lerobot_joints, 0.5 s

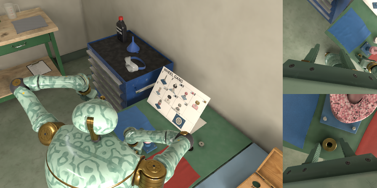R joints 79 15 -106 113 83 -98 -45, 362 -17 837, 21 0 -98, 0 -100 0, 57. L joints -40 112 60 134 119 -93 -88, 407 280 1100, 33 -1 -94, 0 -100 1, 60. Torso joints 335. Base. Camera -341 -386 2050, 66 31 -68, 42 -91 0
{"right_j1.pos": 78.7, "right_j2.pos": 15.2, "right_j3.pos": -106.2, "right_j4.pos": 113.0, "right_j5.pos": 82.7, "right_j6.pos": -97.6, "right_j7.pos": -45.2, "right_grip.pos": 52, "left_j1.pos": -39.7, "left_j2.pos": 112.0, "left_j3.pos": 60.0, "left_j4.pos": 134.0, "left_j5.pos": 119.4, "left_j6.pos": -93.5, "left_j7.pos": -88.4, "left_grip.pos": 55, "t1.pos": 334.8, "forward.pos": 0.0, "left.pos": 0.0, "turn_left.pos": 0.0}

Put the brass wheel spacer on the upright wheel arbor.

{"right_j1.pos": 80.5, "right_j2.pos": 15.7, "right_j3.pos": -105.3, "right_j4.pos": 114.8, "right_j5.pos": 85.0, "right_j6.pos": -98.2, "right_j7.pos": -44.6, "right_grip.pos": 25, "left_j1.pos": -39.7, "left_j2.pos": 112.0, "left_j3.pos": 60.0, "left_j4.pos": 134.0, "left_j5.pos": 119.4, "left_j6.pos": -93.5, "left_j7.pos": -88.4, "left_grip.pos": 55, "t1.pos": 334.8, "forward.pos": 0.0, "left.pos": -0.1, "turn_left.pos": 0.0}
